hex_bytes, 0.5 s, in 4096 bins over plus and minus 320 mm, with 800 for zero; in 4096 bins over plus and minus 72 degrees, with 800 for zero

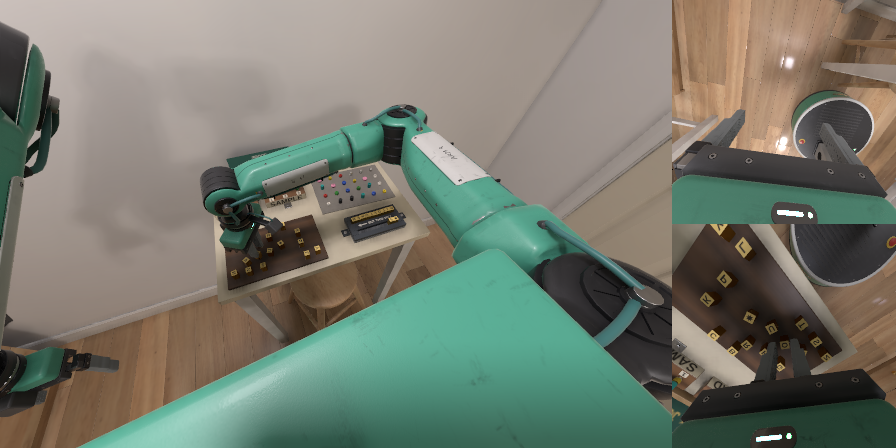R -206 505 297, 1 100 1, -18 1 -98, 20. L -502 529 15, 0 100 0, 91 0 41, 110. Base. Head -24 53. Camera 562, 0 80 60, 100 0 0

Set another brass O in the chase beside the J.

7FF800852800800800D1D800800800800800800000800800800800800
